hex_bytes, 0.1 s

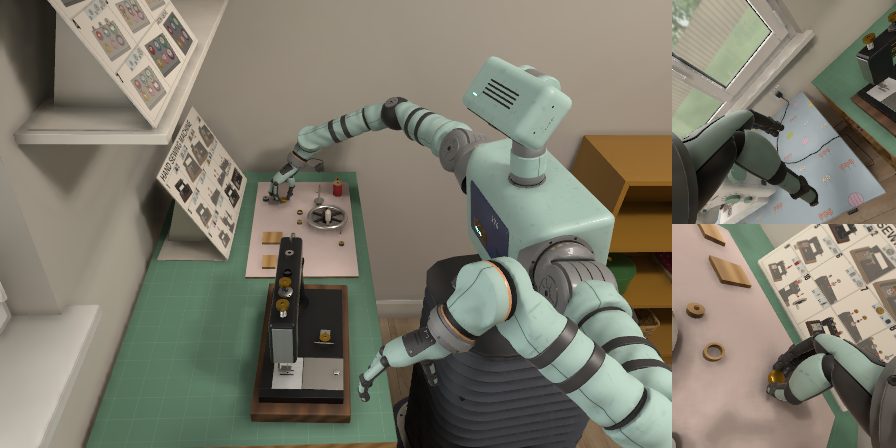R -138 943 1414, 0 100 0, -91 0 -42, 16, tips 12 24 104, 20 52 105, 5 52 105. L 107 623 474, 0 100 0, 98 0 18, 81, tips 13 10 103, 18 -89 104, 3 -90 105. Base. Camera 966, 2 59 81, 100 -3 0

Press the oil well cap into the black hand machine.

800800800800800800FFF7FC7F180680280E80280080F80C800800800800800800000800800800800800800800800800800800800
